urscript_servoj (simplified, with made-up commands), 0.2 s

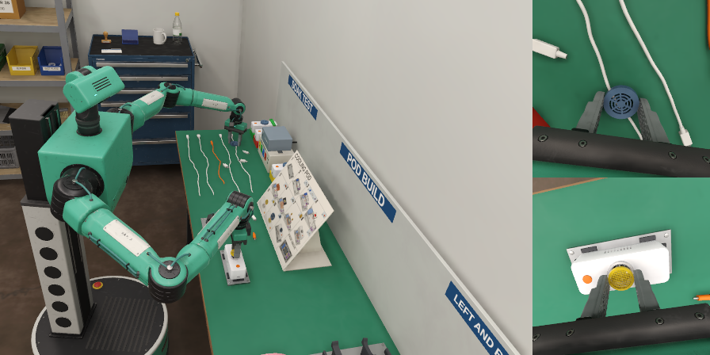R joints 75 35 -77 102 79 -96 51, 575 -140 78, 0 0 -100, -24 97 0, 33. L joints 82 76 -99 55 -82 76 -134, 512 785 13, -1 -1 -100, -93 37 0, 44. Torso joints 574. Base. Camera 588 -1340 1167, 5 84 -54, 100 1 10
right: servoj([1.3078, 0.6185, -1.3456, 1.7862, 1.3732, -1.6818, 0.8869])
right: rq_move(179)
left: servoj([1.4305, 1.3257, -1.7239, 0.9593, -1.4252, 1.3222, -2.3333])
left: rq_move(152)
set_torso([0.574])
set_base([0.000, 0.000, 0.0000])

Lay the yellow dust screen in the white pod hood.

right: servoj([1.3048, 0.6176, -1.3471, 1.7847, 1.3697, -1.6789, 0.8866])
right: rq_move(185)
left: rq_move(175)
set_base([0.000, 0.000, -0.0003])
